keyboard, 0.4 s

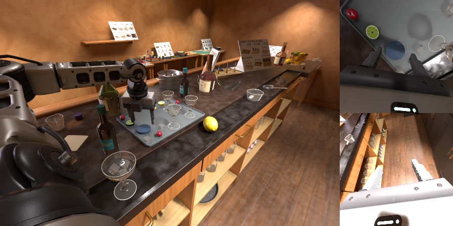R 519 134 65, 55 53 65, 76 0 -64, 76. L -107 324 507, 2 98 17, 99 1 -13, 72. Base. Head 48 30. Camera 381, 0 50 87, 100 0 0

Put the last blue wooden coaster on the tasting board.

L> a1 f28
